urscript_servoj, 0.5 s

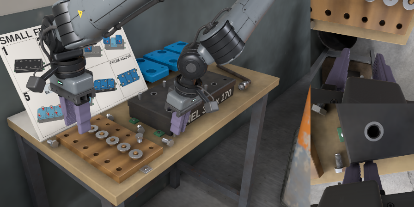R joints -26 4 -64 71 43 -40 28, 44 8 13, 20 0 -98, 0 -100 0, 10. L joints -47 4 2 113 -9 -66 -80, 130 260 112, 0 0 -100, -100 0 0, 41. Torso joints 727. Base. Camera -434 608 511, 60 -64 -48, -74 -68 -1
servoj([-0.4509, 0.0644, -1.1216, 1.2395, 0.7585, -0.7013, 0.4812]) # right
rq_move(227) # right
servoj([-0.8210, 0.0643, 0.0330, 1.9707, -0.1650, -1.1439, -1.3977]) # left
rq_move(145) # left
set_torso([0.727])
set_base([0.000, 0.000, 0.0000])

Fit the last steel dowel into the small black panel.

servoj([-0.4579, 0.0665, -1.1266, 1.2437, 0.7670, -0.6987, 0.4788]) # right
rq_move(239) # right
